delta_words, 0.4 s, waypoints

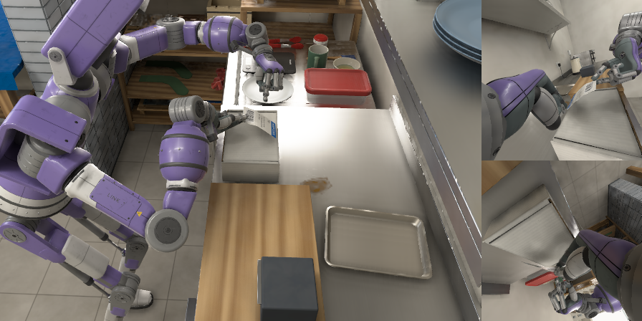R 4 736 966, 84 14 52, -38 84 39, 0, tips 15 35 125, 17 48 125, 6 45 63, -10 43 56. L 80 740 1076, -5 80 -59, -45 51 73, 0, tips 21 -44 80, 17 -47 124, 6 -44 75, -10 -41 66. Base. Camera 885, 0 68 73, 100 0 0

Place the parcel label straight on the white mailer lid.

R left 4 down 14 away 1 tipaway 2 tipleft 9 open 1t500501500i500502500m500499501r500500500 L left 3 down 7 near 26 tipaway 1t500500500i499499501m500500500r500501501 B500500500
